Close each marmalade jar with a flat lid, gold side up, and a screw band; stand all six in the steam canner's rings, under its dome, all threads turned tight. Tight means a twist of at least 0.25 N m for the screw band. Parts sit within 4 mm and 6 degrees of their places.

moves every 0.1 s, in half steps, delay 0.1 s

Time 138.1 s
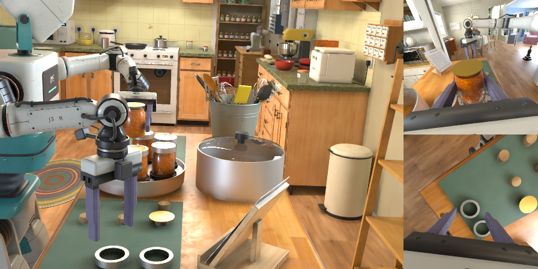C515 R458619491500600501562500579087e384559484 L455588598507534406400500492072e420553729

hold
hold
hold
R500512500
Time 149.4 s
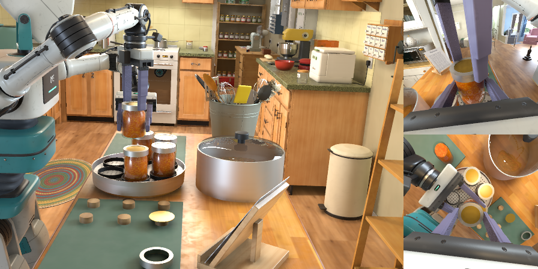C515 R454574606500600500563500422073e428518536 L454588598507534406400500492072e420553729

R500500500500530500490
R500500500500558500490e489482502
R498500499500580500500
R497500501500594500500
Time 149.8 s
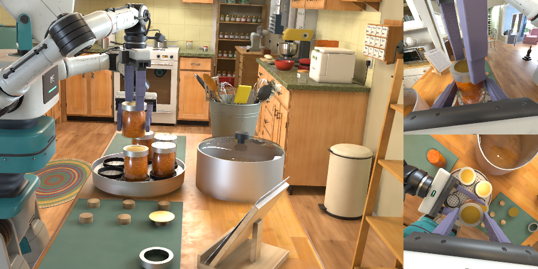C515 R454574606500600500536500407073e426515536 L455588598507534406400500493072e420553729

R499502502500598500500e480474508
R499500502500600500500
R500500500500600500500
R500500500500598500500e478474507
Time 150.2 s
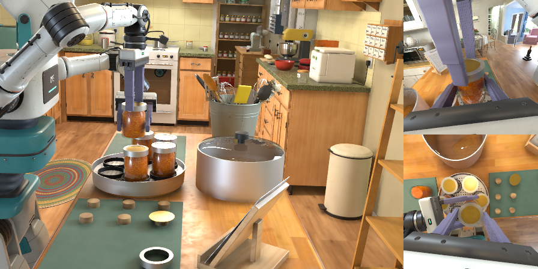C515 R454574606500600500471500404073e423511538 L454588598507534406400500493072e420553729

R500500500500598500500
R497500501500600500500
R499500502501600498500e474472512
R499500502501596498500
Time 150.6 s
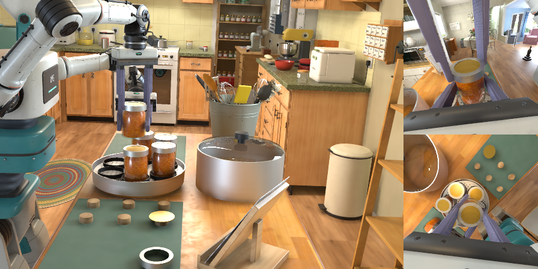C515 R454574606500600500413500451073e419506540 L454588598507534406400500493072e420553729

R499500502500578500500
R500500500500556500500e481484510
R503500499500536500500
R501500498501516498500 L504498501500492500500
